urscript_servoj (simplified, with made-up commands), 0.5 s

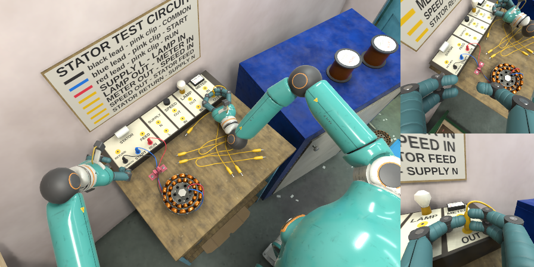R joints 122 47 -127 102 14 -96 -131, 680 -252 58, 89 -45 -4, -45 -89 2, 3, tips 0 -11 130, 12 9 131, -12 10 131. L joints 114 71 -60 73 -68 84 -125, 636 215 217, 23 -46 -86, -92 -39 -4, 29, tips 0 24 130, 12 -23 131, -12 -22 131. Torso joints 389. Base. Camera 253 241 942, 34 -32 -88, -73 -68 -3
right: servoj([2.1277, 0.8267, -2.2220, 1.7874, 0.2455, -1.6669, -2.2894])
right: rq_move(249)
right: set_thumb([0.000, -0.011, 0.130])
right: set_index([0.012, 0.009, 0.131])
right: set_middle([-0.012, 0.010, 0.131])
left: servoj([1.9884, 1.2310, -1.0496, 1.2697, -1.1954, 1.4629, -2.1857])
left: rq_move(196)
left: set_thumb([0.000, 0.024, 0.130])
left: set_index([0.012, -0.023, 0.131])
left: set_middle([-0.012, -0.022, 0.131])
set_torso([0.389])
set_base([0.000, 0.000, 0.0000])

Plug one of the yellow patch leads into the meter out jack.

right: servoj([2.1172, 0.8230, -2.2239, 1.7859, 0.2473, -1.6614, -2.2874])
right: rq_move(254)
right: set_thumb([0.000, 0.009, 0.115])
right: set_index([0.012, -0.008, 0.120])
right: set_middle([-0.012, -0.008, 0.120])
left: servoj([1.9918, 1.2272, -1.0500, 1.2636, -1.1966, 1.4655, -2.1869])
left: rq_move(195)
left: set_thumb([0.000, 0.023, 0.130])
